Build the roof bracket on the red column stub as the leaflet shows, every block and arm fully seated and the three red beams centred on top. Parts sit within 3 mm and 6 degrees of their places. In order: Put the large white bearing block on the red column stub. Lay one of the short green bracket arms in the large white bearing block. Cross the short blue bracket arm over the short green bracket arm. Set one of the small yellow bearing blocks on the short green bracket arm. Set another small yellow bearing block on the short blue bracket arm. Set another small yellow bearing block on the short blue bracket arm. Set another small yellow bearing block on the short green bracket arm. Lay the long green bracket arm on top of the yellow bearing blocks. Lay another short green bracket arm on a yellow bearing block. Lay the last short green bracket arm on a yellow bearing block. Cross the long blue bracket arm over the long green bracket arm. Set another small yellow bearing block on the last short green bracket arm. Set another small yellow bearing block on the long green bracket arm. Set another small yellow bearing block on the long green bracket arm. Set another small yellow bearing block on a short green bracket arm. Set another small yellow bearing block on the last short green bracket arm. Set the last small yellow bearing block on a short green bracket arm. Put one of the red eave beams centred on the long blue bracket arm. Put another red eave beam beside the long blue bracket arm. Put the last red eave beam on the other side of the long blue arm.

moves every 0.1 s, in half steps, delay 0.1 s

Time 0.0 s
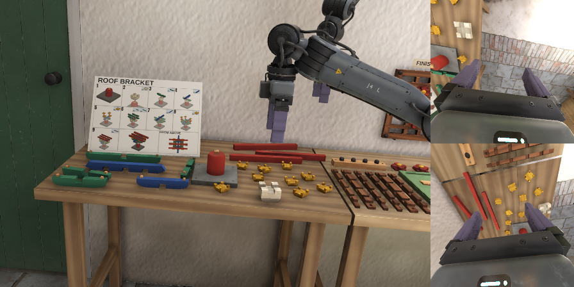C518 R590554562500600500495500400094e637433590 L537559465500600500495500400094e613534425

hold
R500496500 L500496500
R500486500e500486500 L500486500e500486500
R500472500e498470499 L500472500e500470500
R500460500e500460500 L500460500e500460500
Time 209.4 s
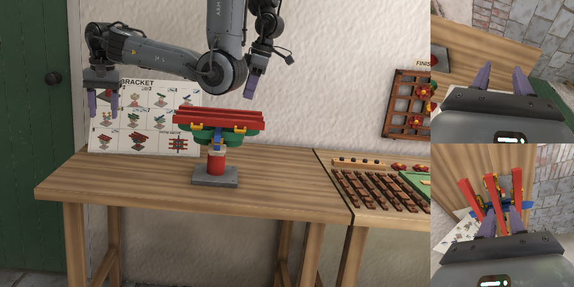C518 R527550538479598501495500400031e565459604 L424566507500600500400500495049e503523464

R517480548500500504500
R509488534501500503500
R504494521
R501496509499500502500
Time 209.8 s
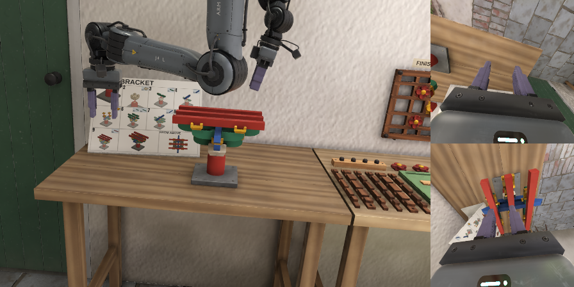C518 R532546548475597501495500400031e581456611 L424566507500600500400500495049e503523464

hold
hold
hold
hold
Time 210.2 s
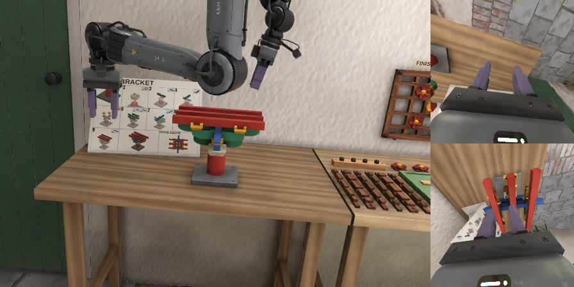C518 R532545549474597501495500400031e583455612 L424566507500600500400500495049e503523464

hold
hold
hold
hold
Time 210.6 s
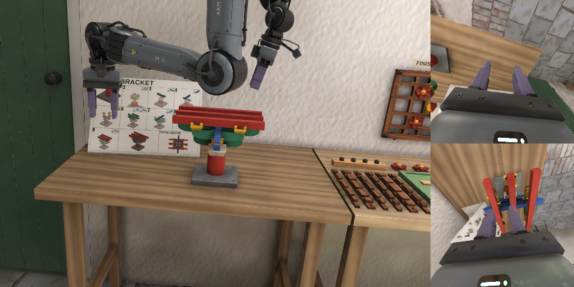C518 R532545549474597501495500400031e583455611 L424566507500600500400500495049e503523464

hold
hold
hold
hold
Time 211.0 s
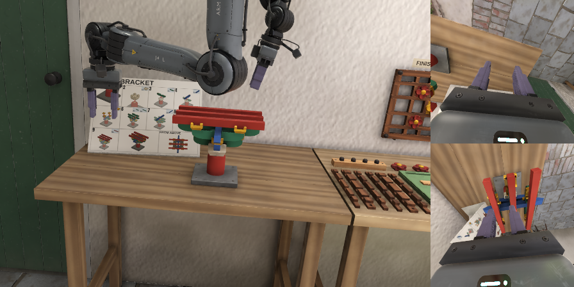C518 R532545549474597501495500400031e583455611 L424566507500600500400500495049e503523464

done
